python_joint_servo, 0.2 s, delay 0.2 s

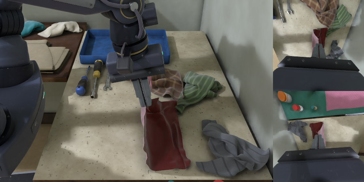R joints 10 17 22 102 -35 58 -57, 474 -225 228, 22 -3 -98, -97 12 -22, 2. L joints -29 34 2 88 -27 59 -54, 502 19 228, 21 -3 -98, 97 -11 22, 2. Torso joints 490. Base. Camera 398 -712 611, 9 80 -59, 99 -11 0
right.servo_j([0.180, 0.289, 0.381, 1.786, -0.619, 1.014, -0.993])
right.gripper.move(0.002)
left.servo_j([-0.503, 0.595, 0.036, 1.535, -0.476, 1.034, -0.943])
left.gripper.move(0.002)
torso.move(0.490)
base.move(0.000, 0.000, 0.000)

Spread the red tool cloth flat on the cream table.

right.servo_j([0.193, 0.239, 0.363, 1.996, -0.648, 0.880, -0.918])
right.gripper.move(0.003)
left.servo_j([-0.543, 0.555, -0.003, 1.750, -0.488, 0.898, -0.863])
left.gripper.move(0.003)
